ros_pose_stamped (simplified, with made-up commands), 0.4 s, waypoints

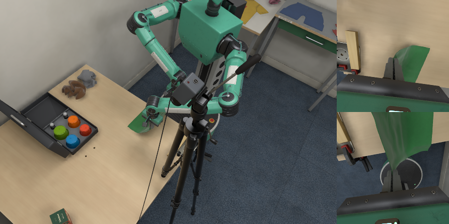R 409 154 152, -1 -1 -100, 26 -96 1, 2. L 637 221 153, -1 0 -100, 26 -97 0, 2. Base. Camera 1176 810 1418, -44 -39 -81, -76 64 11
right_pose: {position: {x: 0.4088, y: 0.1542, z: 0.1518}, orientation: {x: 0.991, y: 0.132, z: -0.005, w: 0.003}}
right_gripper: {position: 0.0019}
left_pose: {position: {x: 0.6374, y: 0.2208, z: 0.1526}, orientation: {x: 0.991, y: 0.132, z: -0.004, w: 0.000}}
left_gripper: {position: 0.0019}
base: {forward: 0.0000, left: 0.0000, turn_left: 0.000}

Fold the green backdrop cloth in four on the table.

right_pose: {position: {x: 0.3991, y: 0.1889, z: 0.1317}, orientation: {x: 0.991, y: 0.133, z: -0.004, w: 0.002}}
right_gripper: {position: 0.0000}
left_pose: {position: {x: 0.6283, y: 0.2552, z: 0.1328}, orientation: {x: 0.991, y: 0.132, z: -0.004, w: 0.000}}
left_gripper: {position: 0.0007}
base: {forward: 0.0001, left: -0.0001, turn_left: 0.000}
